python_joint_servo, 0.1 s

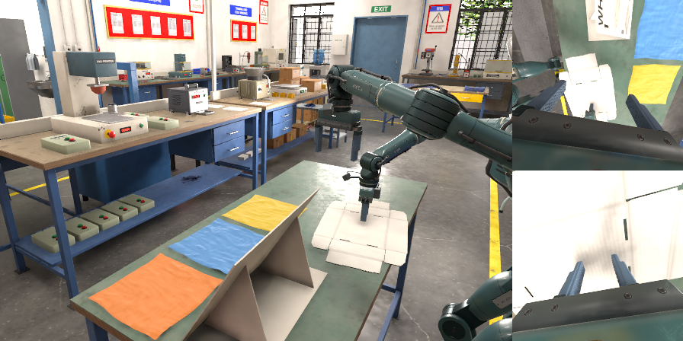R joints 84 19 -108 78 -91 69 -130, 504 -81 28, 0 0 -100, 17 -99 0, 50. L joints 117 32 -104 72 111 -98 115, 538 207 338, 0 0 -100, 97 -23 0, 110. Torso joints 402. Base. Camera 214 1141 621, 50 -80 -33, -84 -54 1
right.servo_j([1.471, 0.339, -1.886, 1.367, -1.595, 1.211, -2.264])
right.gripper.move(0.050)
left.servo_j([2.044, 0.558, -1.815, 1.253, 1.945, -1.714, 2.008])
left.gripper.move(0.110)
torso.move(0.402)
base.move(0.000, 0.000, 0.000)

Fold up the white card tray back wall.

right.servo_j([1.464, 0.336, -1.888, 1.361, -1.599, 1.204, -2.265])
left.servo_j([2.042, 0.566, -1.828, 1.325, 1.961, -1.677, 1.924])
torso.move(0.403)
